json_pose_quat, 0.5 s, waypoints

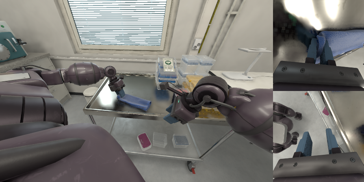R 498 166 963, -10 42 -90, 91 41 8, 36. L 469 514 868, 17 -39 -91, 35 -84 42, 12. Camera 236 67 1268, 51 62 -60, 77 -64 0
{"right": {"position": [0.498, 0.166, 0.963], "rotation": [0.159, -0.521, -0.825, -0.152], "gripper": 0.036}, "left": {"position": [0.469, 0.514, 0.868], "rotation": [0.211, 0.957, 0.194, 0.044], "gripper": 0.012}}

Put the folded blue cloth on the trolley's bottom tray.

{"right": {"position": [0.498, 0.167, 0.963]}, "left": {"position": [0.469, 0.508, 0.954], "rotation": [0.265, 0.945, 0.184, 0.054], "gripper": 0.007}}
